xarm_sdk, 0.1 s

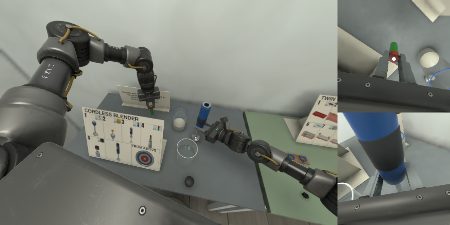R 549 20 151, 37 86 -34, 92 -40 0, 43. L 549 313 183, 1 -1 -100, 58 -81 1, 20. Base. Head 22 50. Camera 121 29 727, 60 24 -77, 37 -93 0
right.set_servo_cartesian([548.5, 20.3, 150.9, -179.8, -70.2, 66.4])
right.set_gripper_position(335)
left.set_servo_cartesian([548.5, 313.1, 182.7, 179.6, -0.1, 35.7])
left.set_gripper_position(153)
base.move(0.0, 0.0, 0.0)
head.move(21.9, 50.1)

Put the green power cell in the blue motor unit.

right.set_servo_cartesian([548.8, 20.2, 150.7, -179.7, -70.1, 66.3])
right.set_gripper_position(263)
left.set_servo_cartesian([549.1, 266.3, 232.7, 179.7, 0.1, 37.8])
left.set_gripper_position(3)
